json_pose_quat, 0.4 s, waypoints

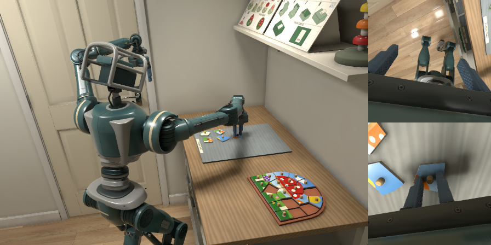R 603 -327 33, 0 0 -100, 75 -66 0, 25. L 386 158 388, 0 0 -100, 0 -100 0, 110. Base. Camera -760 -851 834, 75 49 -44, 52 -85 -7
{"right": {"position": [0.603, -0.327, 0.033], "rotation": [0.002, 0.911, 0.412, -0.001], "gripper": 0.025}, "left": {"position": [0.386, 0.158, 0.388], "rotation": [0.000, 1.000, 0.001, 0.000], "gripper": 0.110}, "base": [0.000, 0.000, 0.000]}

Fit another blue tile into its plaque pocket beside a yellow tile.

{"right": {"gripper": 0.000}, "left": {"position": [0.385, 0.158, 0.389]}}
